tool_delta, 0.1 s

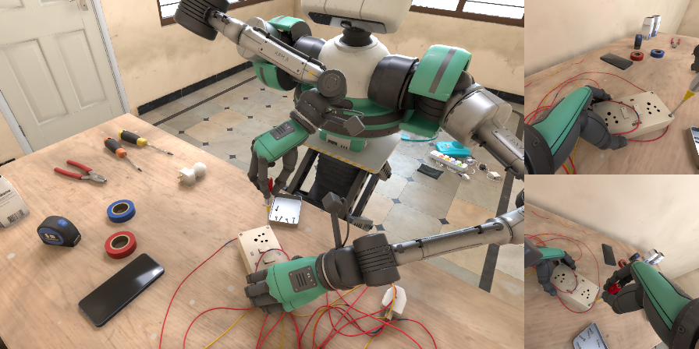R 21 407 462, -10 99 -8, -91 -12 -39, 0, tips 22 40 123, 25 57 126, 4 50 123, -10 41 57, -19 34 62. L 27 534 351, -23 82 52, 92 1 39, 70, tips 16 -4 125, 22 -88 126, 4 -89 125, -12 -90 121, -28 -85 109. Camera 562, 1 63 78, 100 -1 0

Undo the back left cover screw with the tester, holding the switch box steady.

R499500502501500494500t496522490i496483493m501493495r500500500l501500500 L500500501499500499485t502464495i499520499m500513499r500504500l501500501
